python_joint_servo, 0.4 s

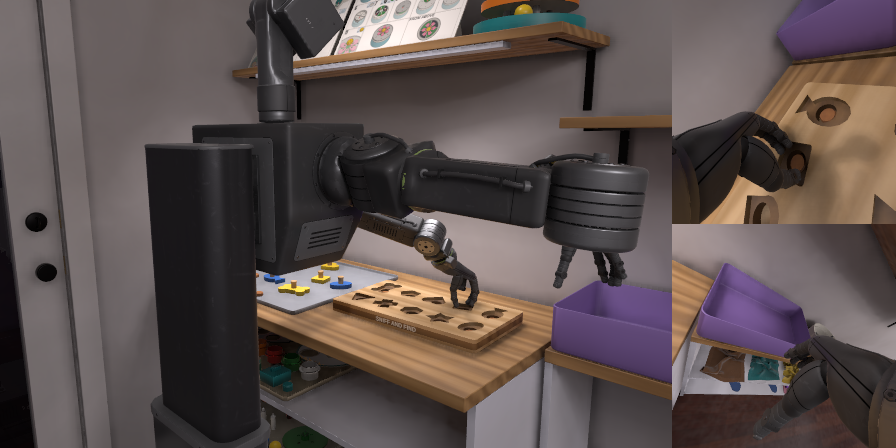R joints 113 97 -116 135 50 -77 74, 402 -400 218, 0 1 -100, 85 -52 0, 81, tips 13 -10 103, 18 89 104, 3 90 105, -11 90 102, -24 88 86. L joints 72 9 -99 67 45 -48 59, 607 -44 45, 0 0 -100, -94 34 0, 28, tips 12 -19 104, 20 -60 105, 5 -60 105, -8 -35 50, -18 -34 45. Torso joints 817. Base. Camera -526 -718 480, 70 69 -18, 70 -71 -1
right.servo_j([1.972, 1.698, -2.028, 2.357, 0.879, -1.352, 1.294])
right.gripper.move(0.081)
right.move_thumb(0.013, -0.010, 0.103)
right.move_index(0.018, 0.089, 0.104)
right.move_middle(0.003, 0.090, 0.105)
right.move_ring(-0.011, 0.090, 0.102)
right.move_little(-0.024, 0.088, 0.086)
left.servo_j([1.258, 0.162, -1.734, 1.176, 0.784, -0.829, 1.022])
left.gripper.move(0.028)
left.move_thumb(0.012, -0.019, 0.104)
left.move_index(0.020, -0.060, 0.105)
left.move_middle(0.005, -0.060, 0.105)
left.move_ring(-0.008, -0.035, 0.050)
left.move_little(-0.018, -0.034, 0.045)
torso.move(0.817)
base.move(0.000, 0.000, 0.000)

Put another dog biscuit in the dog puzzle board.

right.servo_j([1.972, 1.696, -2.028, 2.359, 0.878, -1.354, 1.297])
left.servo_j([1.306, 0.332, -1.725, 1.317, 0.867, -0.794, 0.892])
left.gripper.move(0.036)
left.move_thumb(0.013, -0.015, 0.104)
left.move_index(0.020, -0.064, 0.105)
left.move_middle(0.005, -0.064, 0.105)
left.move_ring(-0.008, -0.034, 0.054)
left.move_little(-0.018, -0.033, 0.047)
